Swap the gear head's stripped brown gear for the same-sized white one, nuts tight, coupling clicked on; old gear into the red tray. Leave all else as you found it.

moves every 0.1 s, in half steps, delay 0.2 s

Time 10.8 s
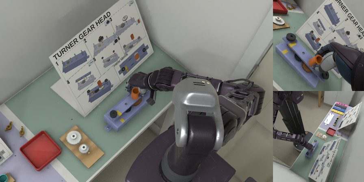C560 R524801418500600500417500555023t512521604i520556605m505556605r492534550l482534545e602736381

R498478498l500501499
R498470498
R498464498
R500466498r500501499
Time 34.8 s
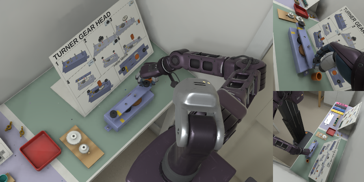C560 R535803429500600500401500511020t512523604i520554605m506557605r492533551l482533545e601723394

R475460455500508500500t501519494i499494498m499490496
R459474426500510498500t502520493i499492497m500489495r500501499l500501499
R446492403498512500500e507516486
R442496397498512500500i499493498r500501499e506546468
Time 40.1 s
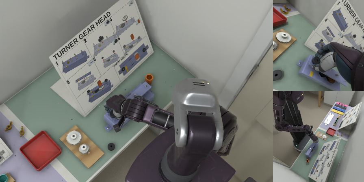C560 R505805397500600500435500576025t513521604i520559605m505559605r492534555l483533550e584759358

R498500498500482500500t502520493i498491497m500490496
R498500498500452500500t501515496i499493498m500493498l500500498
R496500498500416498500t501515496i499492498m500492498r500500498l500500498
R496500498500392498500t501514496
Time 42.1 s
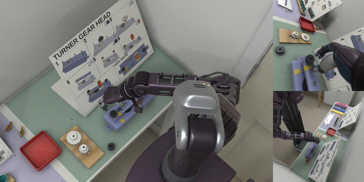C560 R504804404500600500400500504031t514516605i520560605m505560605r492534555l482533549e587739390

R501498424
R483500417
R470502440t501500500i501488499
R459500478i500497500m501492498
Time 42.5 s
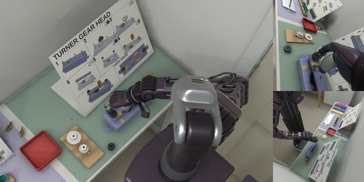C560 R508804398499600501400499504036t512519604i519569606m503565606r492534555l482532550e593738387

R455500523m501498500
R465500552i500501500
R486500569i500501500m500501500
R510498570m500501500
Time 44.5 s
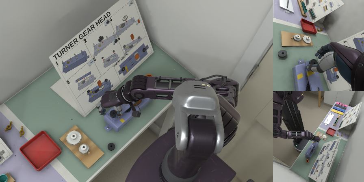C560 R502804401500600500400500504037t522510605i520560605m505560605r492534555l482532550e586740389

R526498438t500501500
R507498423t502499500
R485502419i501492499
R472502434i501488499
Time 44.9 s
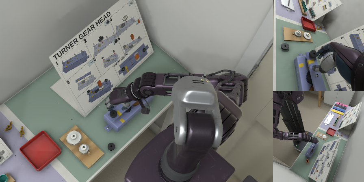C560 R509804402500600501400500504032t511519604i518567606m505560605r492534555l482532550e593737389

R460500474i500496500m501491498
R453498515i500500501m500498499
R463500548
R482500569i500501500m500501500
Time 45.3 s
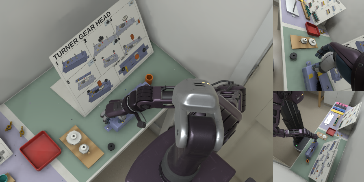C560 R504804390500600500400500504029t512519604i520559605m505560605r492534555l482532550e590743384

R508500570
R530498564t491503500
R531498550t483509500
R517502523
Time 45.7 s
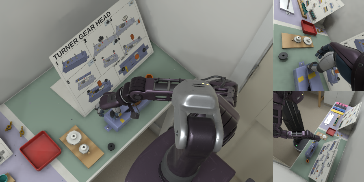C560 R501804399501600499400501504036t527511604i520560605m505560605r492534555l482532550e586741389

Rt498502500
Rt501500500
hold
Rt501499500
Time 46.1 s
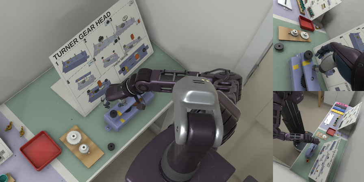C560 R505804406500600500400500504028t511519604i520560605m505560605r492534555l482532550e588738391

hold
R509500491
R525500478
R530498460
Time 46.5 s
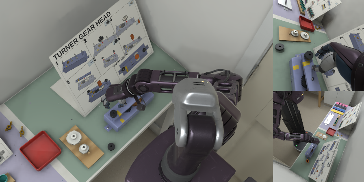C560 R505804406500600500400500504029t512519604i520560605m505560605r492534555l482532550e588738391

R523498443e530504474
R504500430
R487502421i502490499
R476502433i501486499m501495500
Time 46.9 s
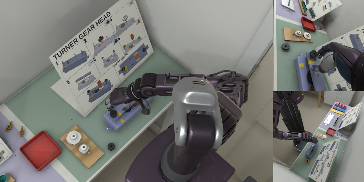C560 R509804401500600501400500504034t512518604i518569606m505560605r492534555l482532550e593737389

R464500466i500495499m501490499
R456500507i500499500m500497500
R458500537i500502500
R473500556m500501500
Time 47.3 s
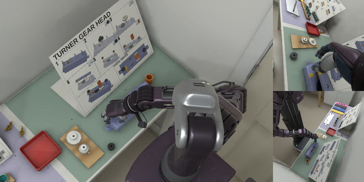C560 R505804390500600500400500504029t512518604i520558605m505560605r492534555l482532550e591743384

R494500562
R514498563t494503500
R530498560t487505500
R536498536t485511499
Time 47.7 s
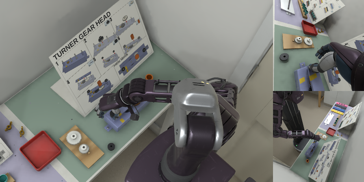C560 R500804397501600499400501504033t525514605i520560605m505560605r492534555l482532550e585743387

R542502497
R536500462t499501500
R524498438t501499500
R504500430
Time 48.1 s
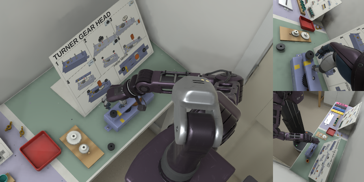C560 R506804405500600500400500504028t511520604i520560605m505560605r492534555l482532550e590738390

R487502423i501490499
R476502437i501486499
R464498466i500495500m501491498
R456498505i501500500m500497499
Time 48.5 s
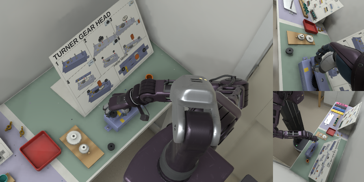C560 R507804395500600500400500504034t512519604i520563605m504568607r492534555l482532550e593740385

R458500535
R473500556i500502500m500501500
R494500564
R516498565
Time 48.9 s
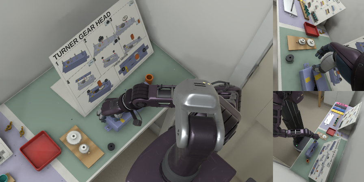C560 R501804393500600500400500504028t512519604i520559605m505559605r492534555l482532550e587744385

R532498560
R536500536t485511499
R540502498t495505499
R534498460t499501500
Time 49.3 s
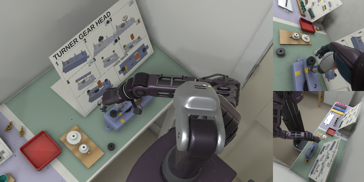C560 R503803403500600500400500504033t516514605i520560605m505560605r492534555l482532550e587740390

R522496439t501499500
R504500430
R489502423t501500500i501490499
R476502437i501487499m501494499
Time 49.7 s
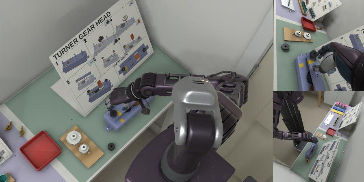C560 R509803401500600501400500504034t511519604i518569606m505560605r492534555l482532550e593737388

R464500466i500495500m501490499
R456500507i500500501m500497500
R458500537i500502500
R473500556m500501500
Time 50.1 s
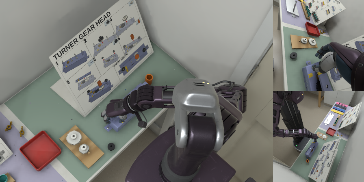C560 R505804390500600500400500504028t512519604i520558605m505560605r492534555l482532550e591743384

R494498562
R516498563
R530498560
R536500536t485511500
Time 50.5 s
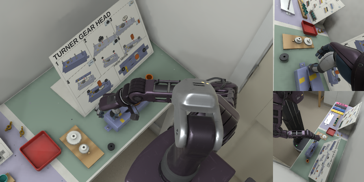C560 R500804397501600499400501504033t525515604i520560605m505560605r492534555l482532550e586743387

R540502498t495505500
R534498460t499501500
R522496439t501499500
R506500430
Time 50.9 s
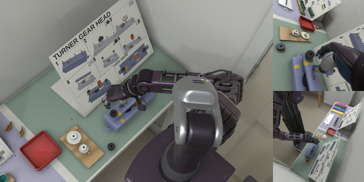C560 R506804405500600500400500504028t511519604i520560605m505560605r492534555l482532550e590737390

R489502425i501490499
R476502437i501487499
R462498468i500495500m501490498
R456500505i501500500m500497499
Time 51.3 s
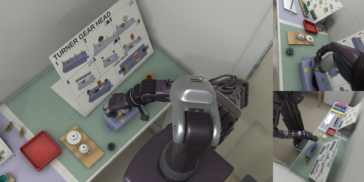C560 R507804394500600500400500504035t512519604i520563605m504568606r492534555l482532550e594739386

R458500537i500502500e463512512
R475500556m500501500
R494500564
R516498563m500501501
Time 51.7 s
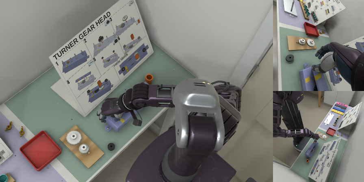C560 R501804393500600500400500504028t512518604i520559605m505559605r492534555l482532550e587744385

R530500558t490506500
R523502517t490512499
R514504465t497504500
R503500444t499501500
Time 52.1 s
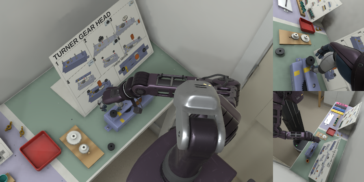C560 R503803404500600500400500504032t514515605i520560605m505560605r492534555l482532550e587740389

R500498460
hold
Rt501499500
hold
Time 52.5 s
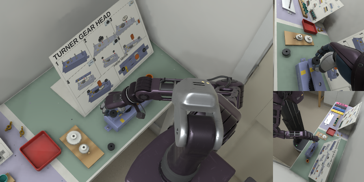C560 R504804397500600500400500504029t512519605i520560605m505560606r492534555l482532550e590741387

hold
hold
R499500490
R498500464
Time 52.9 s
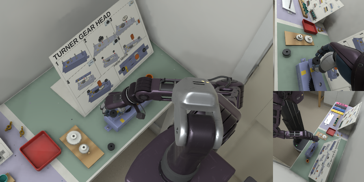C560 R504804398500600500400500504029t512518605i520560605m505560606r492534555l482532550e590741387

R493500446
R480498463
R468498502
R470500540
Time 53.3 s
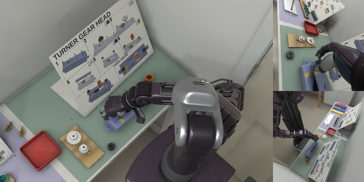C560 R504804393500600500400500504030t513518605i520560605m505560606r492534555l482532550e591743384

R482500559
R502500564
R518498563t491502500
R531500552t486507500
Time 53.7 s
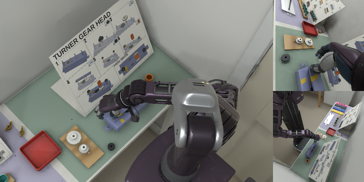C560 R500804396500600499400500504032t521516605i520560605m505560606r492534555l482532550e586744386

R536502524t490511498
R539502488t498503499
R534498460t501500500
R522498441
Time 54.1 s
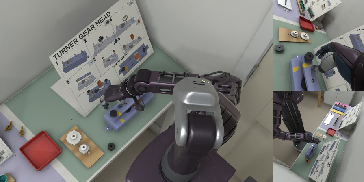C560 R505804405500600500400500504029t512519605i520560605m505560606r492534555l482532550e589739390

R506500432
R490502434i501488500
R478504441i499488499m501492498
R466500470i500497500m501490498
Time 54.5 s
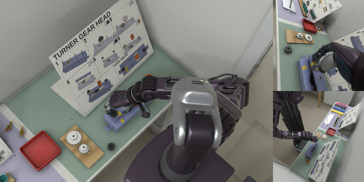C560 R508803398499600501400499504037t513519605i520569606m504567607r492534555l482532550e594738387

R456500499m500497499
R460500529i500502500m501500500
R469500548m500501500
R490500561
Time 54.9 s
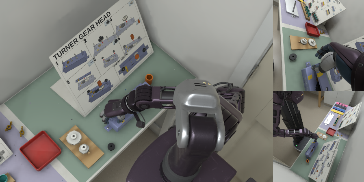C560 R503804391500600500400500504028t513518605i520559605m505559605r492534555l482532550e590744383

R508498564
R526498561t491503500
R529500544t485508499
R519504489t492507499
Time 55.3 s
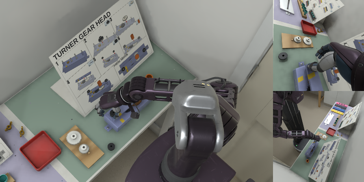C560 R501804399501600499400501504036t527512605i520560605m505560605r492534555l482532550e586742388

R507502447t498502499
R499498448
Rt502499500
hold
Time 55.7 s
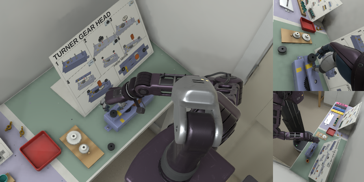C560 R504804401500600500400500504028t511519604i520560605m505560605r492534555l482532550e589740388

hold
hold
hold
R500500498500498500500t500504500i500496500m500496500
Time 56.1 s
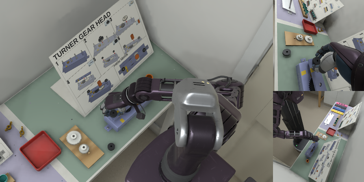C560 R504804398500600500400500504029t513519604i520560605m505560605r492534555l482532550e590741387

R500500498500496500500
R500500498500492500500i500496500m500496500
R498500498500484500500t500498500i500496500m500501500
R498500498500456500500t500504500i500499500m500498500e484480531
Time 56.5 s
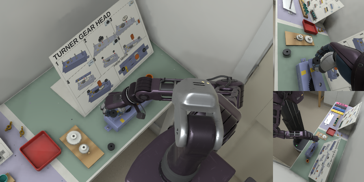C560 R504804398500600500400500502024t513521604i520557605m505558605r492534555l482532550e590740387

R498500498500430500500t501512497i499496499m500494498r500500499l501501498
R498494500500428500500t502521494i499493498m499491497r500500497
R498490500500444500500t502520493i499492497m499490496
R498490498500468500500t501520493i499490497m499489496l500500498
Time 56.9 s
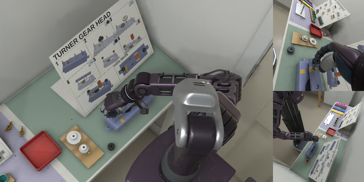C560 R504804397500600500403500477023t513521604i520555605m505557605r492534555l482533550e587737392

Rt501520494r500500498l500500498
Rr500500498
Rt501517495i499493498m501491497r499500498l500500498
Rt500514496i499494499m501493498r499500498
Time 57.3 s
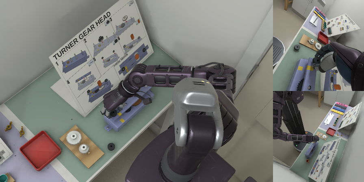C560 R505803398500600500412500453020t513523604i520555605m504556605r492534552l482533547e583735396

R492488494500510500500r500500498l500501498
R481466487500528500500r500501498
R458460472500550500500t501516496l500501498
R435478458500568500500t502518495i499493498m499491497
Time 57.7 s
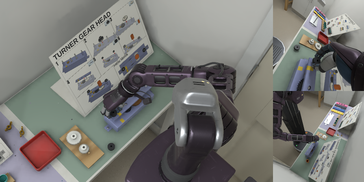C560 R504802398500600500411500454021t513522604i520554605m506556605r492534549l482534545e583735396

R427514452500578500500t502520494i498492497m499490496r500501499e470582432
R435550460500582502500t502520493i498491497
R454578473500582500500m500489495r500501499
R473594484500582500500r500501499
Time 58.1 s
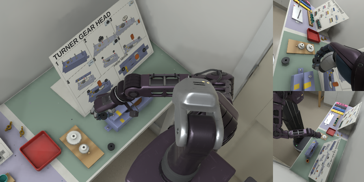C560 R494798391500600500400500492020t513523604i520555605m505556606r492535548l482535543e581742390

R489594491502568500500
R500586494502542500500
R502564498
R500546500
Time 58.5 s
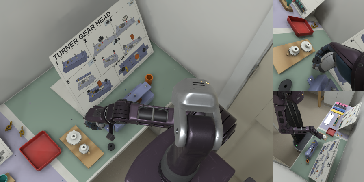C560 R488814388500600499409500542020t513523604i520555605m505556605r492536547l482535543e574759368

R500530500
R498516498
Rt500510497i499495498m500495498
R500502498t500501500i500499500m500499500
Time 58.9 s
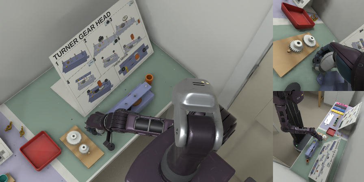C560 R488824388500600500412500548020t513523604i520555605m505556605r492536547l482535543e571761363

Rt500498500i500502500m500502500
Rt500496500i500504500m500504500
Rt500493500i500509500m500509500r500500501l500500501
Rt500493500i500509500r500498505l500499503
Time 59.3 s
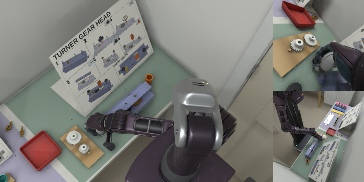C560 R488825387500600500412500548023t513520604i520556605m505557606r492536547l482535543e571761363

Rt500496500i500506500m500505500r500499504
Ri500502500m500501500r500498504l501499504
Rr500499504l500500503
R498494498t500497500i500503500m500503500
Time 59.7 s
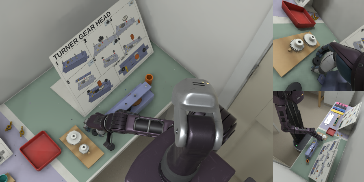C560 R488825388500600500412500548039t513514604i520565605m505565606r492534550l482534545e571761363

R498464498r500501503
R500430500500502500500r500501502l501499502
R508404506500506500500
R521402515500510500500
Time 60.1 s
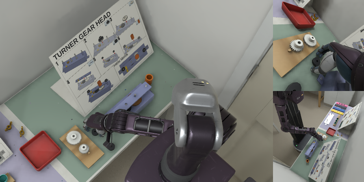C560 R488823387500600500412500548043t513512604i520567605m505567606r492533554l482534548e572761363

R542422534500514500500
R563448550500516498500
R578476563500516498500
R584492569500518500500
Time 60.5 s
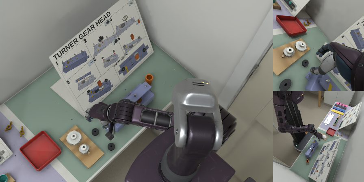C560 R492806391499600500415499553045t513511604i520568605m505568606r492534556l482533550e578759366

R582500569500518500500
R582502567500518500500
R572506560500514498500
R561512548500512500500
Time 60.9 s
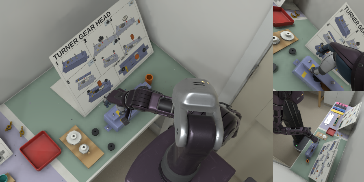C560 R507803403500600500422500562045t513511604i520568605m505568606r492534556l482533550e590752370

R536522530500508500500
R515530511
R502524500
R498512498
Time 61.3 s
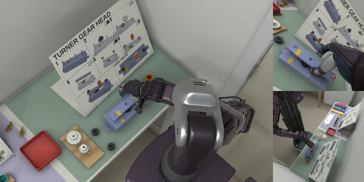C560 R519805413499600500427500569045t513511604i520568605m505568606r492534556l482533550e597747372

hold
hold
hold
R498502498t500512500i500488500m500488500
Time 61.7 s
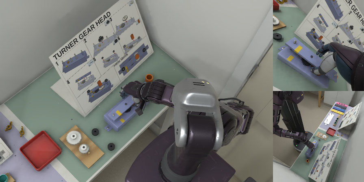C560 R520808413500600500428500569045t513511604i520568605m505568606r492534556l482533550e596748371

R498504498
Rt500502500i500499500m500499499
Rt501507498i499499499m500499498r500500499l500500499
R500502498500502498500t501515496i499495498m500495497r500500497l500500498
Rt502519495i499491498m500491497
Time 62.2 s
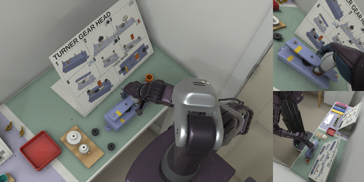C560 R520808413500600500428500569033t512516605i520562606m505562605r492534556l482533550e596748371

R498500500l501500498
Ri499491498m500491498r500500498l501500498
Rt501517496r499500498
Rr499500498l500500498
Rr500500498l500500498
R498498500
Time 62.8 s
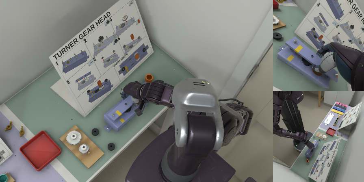C560 R520809413500600500428500570029t513519604i519561605m505561605r492534551l483533547e596748371

R498496500r500500498l500501498
R498492500e506492508
R498488498
R498484498r500501498l500501499
R498484498
